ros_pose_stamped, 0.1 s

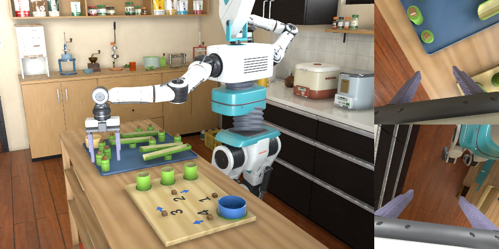R 299 -271 374, 0 0 -100, 0 100 0, 128. L 15 778 101, 0 0 -100, -48 -88 0, 89. Base. Camera -1279 1355 656, 76 -58 -29, -61 -79 -1
right_pose: {position: {x: 0.2985, y: -0.2715, z: 0.3740}, orientation: {x: 0.000, y: 1.000, z: 0.001, w: 0.001}}
right_gripper: {position: 0.1280}
left_pose: {position: {x: 0.0146, y: 0.7780, z: 0.1010}, orientation: {x: 0.969, y: -0.248, z: -0.001, w: 0.002}}
left_gripper: {position: 0.0893}
base: {forward: 0.0000, left: 0.0000, turn_left: 0.000}

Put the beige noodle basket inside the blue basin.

right_pose: {position: {x: 0.2985, y: -0.2714, z: 0.3741}, orientation: {x: 0.000, y: 1.000, z: 0.000, w: 0.000}}
left_pose: {position: {x: 0.0143, y: 0.7780, z: 0.1011}, orientation: {x: 0.969, y: -0.248, z: 0.000, w: 0.002}}
base: {forward: 0.0000, left: 0.0000, turn_left: -0.124}
